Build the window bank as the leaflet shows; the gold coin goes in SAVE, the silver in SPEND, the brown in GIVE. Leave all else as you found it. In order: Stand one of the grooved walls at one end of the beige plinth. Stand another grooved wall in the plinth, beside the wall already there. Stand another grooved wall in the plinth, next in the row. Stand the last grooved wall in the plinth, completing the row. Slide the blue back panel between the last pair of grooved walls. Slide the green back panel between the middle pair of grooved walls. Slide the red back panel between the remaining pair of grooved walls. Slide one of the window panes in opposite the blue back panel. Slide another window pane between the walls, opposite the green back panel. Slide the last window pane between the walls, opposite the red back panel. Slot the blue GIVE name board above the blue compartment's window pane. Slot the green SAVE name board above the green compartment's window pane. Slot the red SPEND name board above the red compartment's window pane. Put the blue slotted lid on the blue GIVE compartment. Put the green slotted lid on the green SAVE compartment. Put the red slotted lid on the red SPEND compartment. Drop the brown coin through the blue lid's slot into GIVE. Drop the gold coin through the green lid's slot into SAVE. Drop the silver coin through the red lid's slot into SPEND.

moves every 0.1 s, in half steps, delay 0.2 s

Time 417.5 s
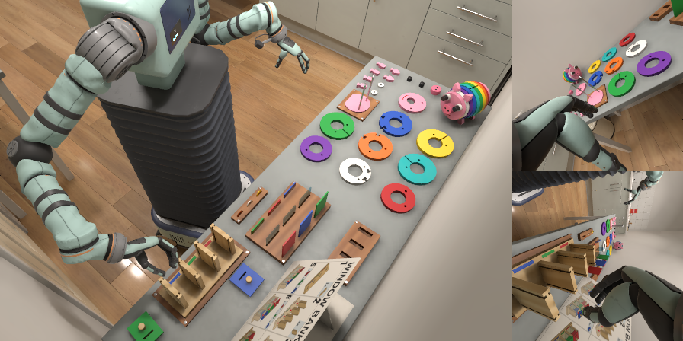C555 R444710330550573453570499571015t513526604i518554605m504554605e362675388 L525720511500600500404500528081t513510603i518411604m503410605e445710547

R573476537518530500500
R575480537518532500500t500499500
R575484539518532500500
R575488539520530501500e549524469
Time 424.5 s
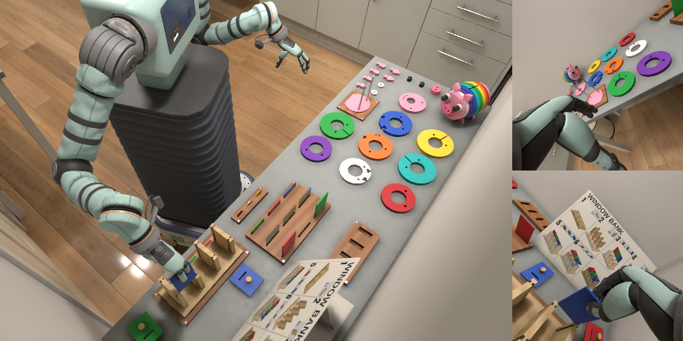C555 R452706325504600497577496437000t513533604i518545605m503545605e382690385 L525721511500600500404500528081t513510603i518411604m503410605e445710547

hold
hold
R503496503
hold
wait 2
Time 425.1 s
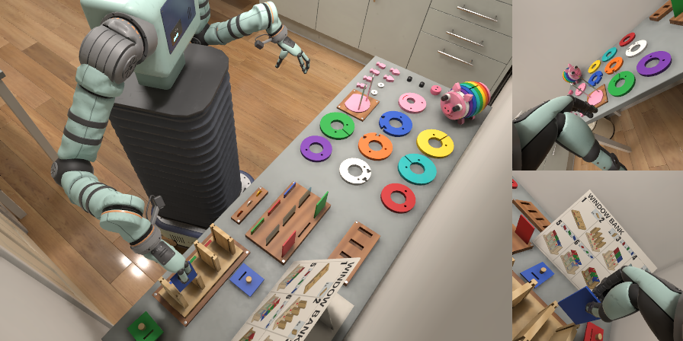C555 R453706325503600497577496437000t513533604i518545605m503545605e382690385 L525721511500600500404500528081t513510603i518411604m503410605e445710547

R500500502499496506500
R500504502500490510500
R500504502t500509497m500495498
R501502502500498502500
R501502504
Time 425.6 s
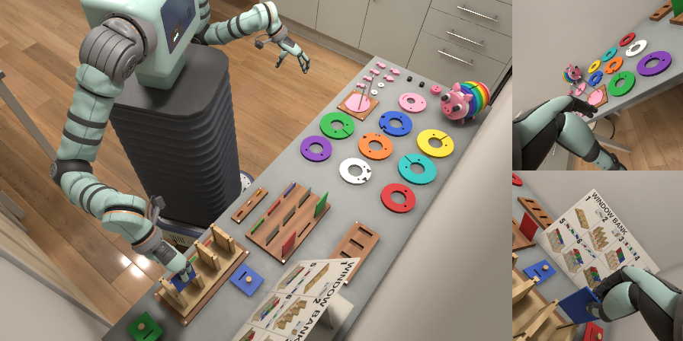C555 R453707325500600497580499439000t513533604i518545605m503545605e382689383 L525721511500600500404500528081t513510603i518411604m503410605e445710547

R499502504
R500502502
R501504502
hold
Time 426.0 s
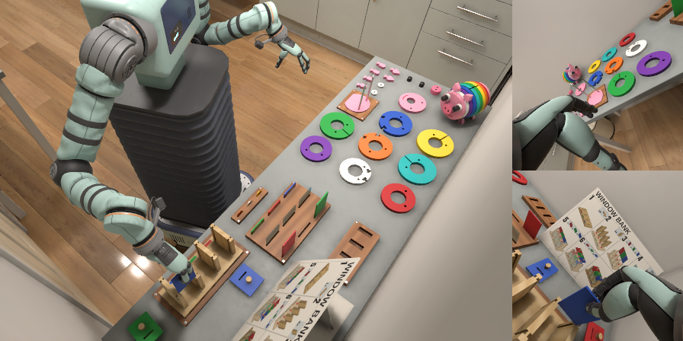C555 R453708325499600497580499440000t513533604i518545605m503544605e382690384 L525721511500600500404500528081t513510603i518411604m503410605e445710547

hold
hold
R498490500
R498484500
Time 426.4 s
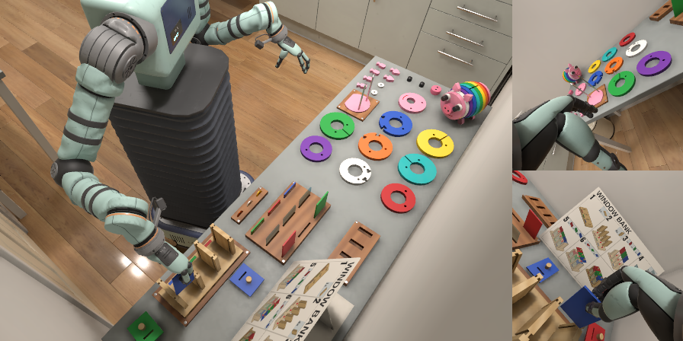C555 R453709325499600497580499440000t513533604i518545605m503544605e382690384 L525721511500600500404500528081t513510603i518411604m503410605e445710547

R500482500
R501482502
hold
hold
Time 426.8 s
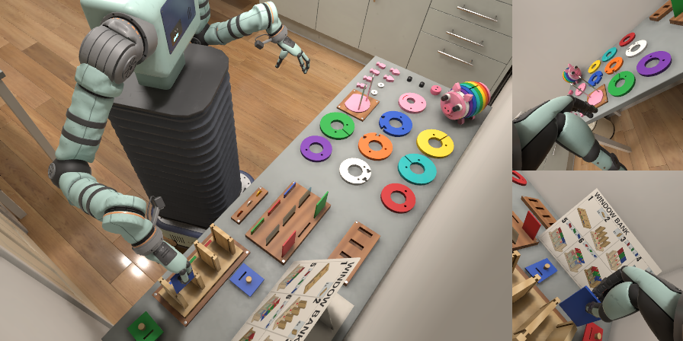C555 R453707325499600497580499440000t513533604i518545605m503544605e382689383 L525721511500600500404500528081t513510603i518411604m503410605e445710547

hold
hold
hold
hold
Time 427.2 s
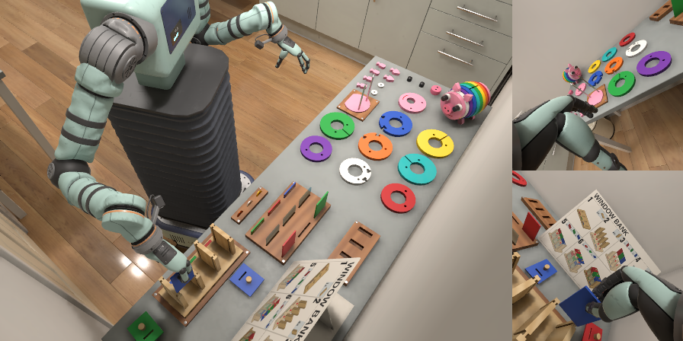C555 R453706325499600497580499440000t513533604i518545605m503544605e381688382 L525721511500600500404500528081t513510603i518411604m503410605e445710547

hold
Rt499509497
hold
hold
R500500502503496497500
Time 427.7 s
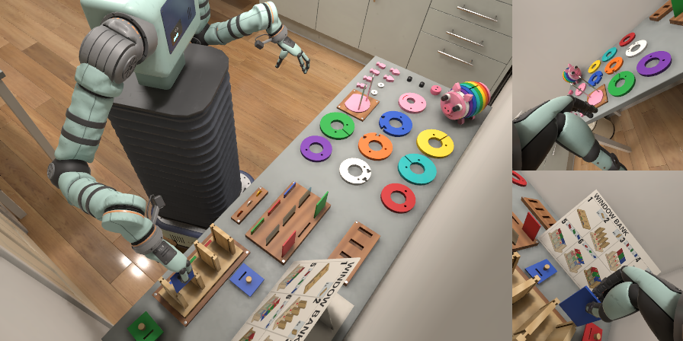C555 R453706325499600497580499440000t512532604i518545605m503544605e381688382 L525721511500600500404500528081t513510603i518411604m503410605e445710547

R500504500506492493500
R500506500506494493500
R500504502
R500502502
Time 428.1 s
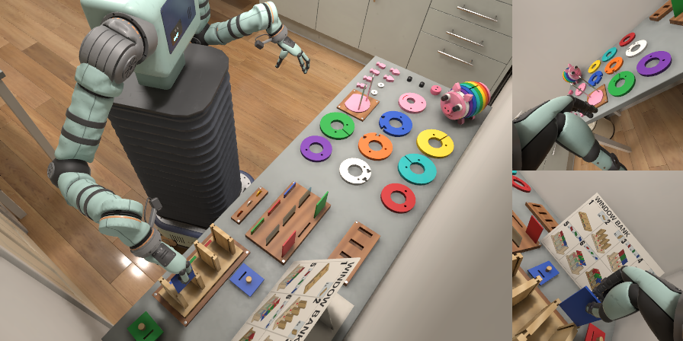C555 R453707325502600500582498443000t512532604i518545605m503544605e381688383 L525721511500600500404500528081t513510603i518411604m503410605e445710547

R501502502
R501502502
R500502502
R500500502
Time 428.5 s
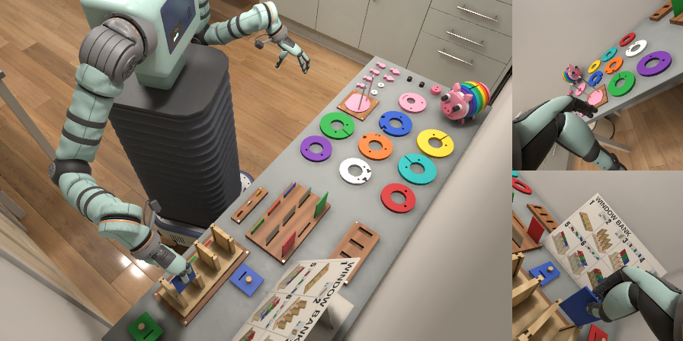C555 R453709325503600501582498443000t512532604i518545605m503544605e381689383 L525721511500600500404500528081t513510603i518411604m503410605e445710547

hold
hold
R501516502
R501538502e513522522
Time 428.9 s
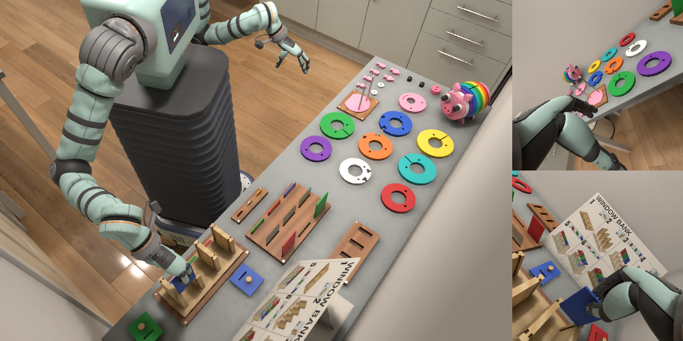C555 R453709325503600501582498443000t512532604i518545605m503544605e381689384 L525721511500600500404500528081t513510603i518411604m503410605e445710547

R500554502e518528529
R499562504
R501560504
R501552502
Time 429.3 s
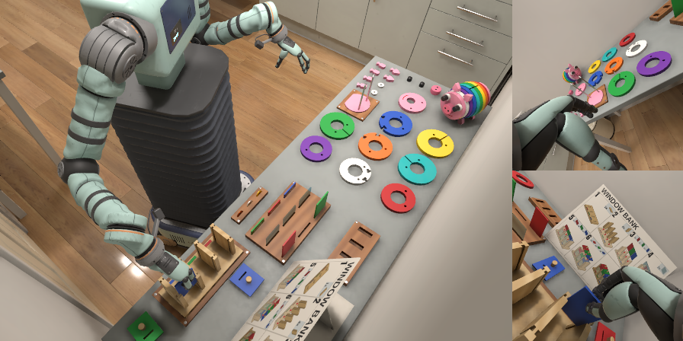C555 R453719325503600501582498443000t512532604i518545605m503544605e384693388 L525721511500600500404500528081t513510603i518411604m503410605e445710547

R501538502
R500522502
R500508502
hold
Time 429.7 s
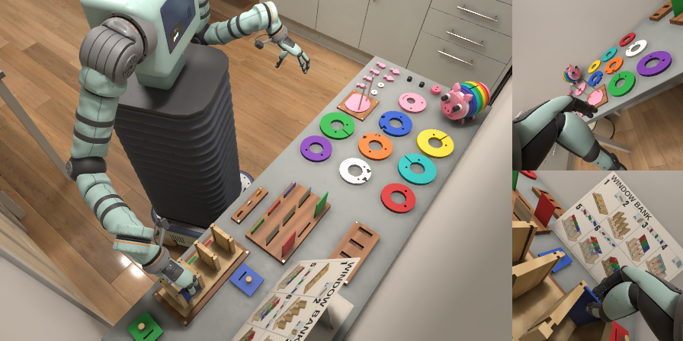C555 R453730325503600501582498443000t512532604i518545605m503544605e386697392 L525721511500600500404500528081t513510603i518411604m503410605e445710547

hold
Rt500505499i500498500m501497499
R500496500t501500500i500499500m500499500
Rt500499500i500501500m500501500
Rt500498500i500502500m500502500
Rt500498500i500503500m500503500
Rt500498500i500503500m500503500
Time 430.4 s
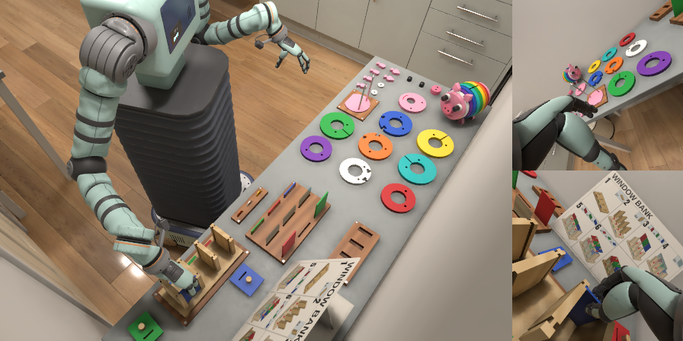C555 R453731325503600500582498443002t512531605i518546605m503545606e386697392 L525721511500600500404500528081t513510603i518411604m503410605e445710547

Rt500495500i500505500m500508500
Rt500496500i500505500
hold
hold
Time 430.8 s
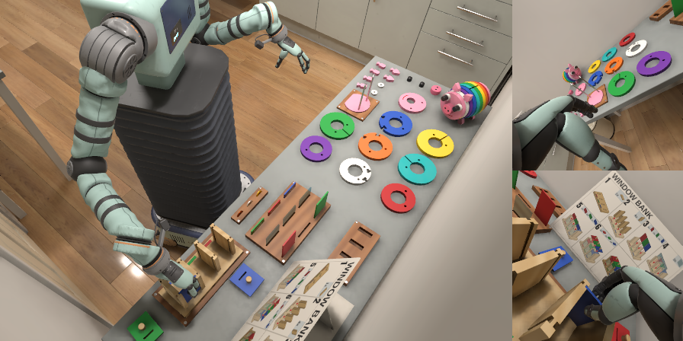C555 R453731325503600501582498443011t512527605i518550605m503551606e386697392 L525721511500600500404500528081t513510603i518411604m503410605e445710547

R501476502
R501456502
R503446505e494490484
R510440509e498490483
